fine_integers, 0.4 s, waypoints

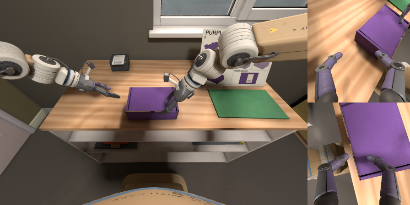R 410 -49 88, 5 46 -88, 95 -29 -10, 45, tips 0 -33 146, 0 29 146. L 486 197 100, 32 -61 -72, -74 -64 22, 85, tips 0 51 146, 0 -51 147. Base. Head 0 50. Camera 109 1 474, 64 0 -77, 0 -100 0
40981,-4924,8839,-22232,-16105,-4590,4526,0,-3289,14594,0,2897,14568,48631,19658,10018,23503,-9598,7747,8484,0,5082,14631,0,-5062,14691,0,0,0,-11,8725

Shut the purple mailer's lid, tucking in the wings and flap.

41004,-4943,8736,-22294,-15953,-4431,6187,0,-3315,14598,0,4580,14885,48849,19776,10208,23453,-9399,7760,7560,0,4332,14631,0,-4362,14691,6,-4,0,-39,8717
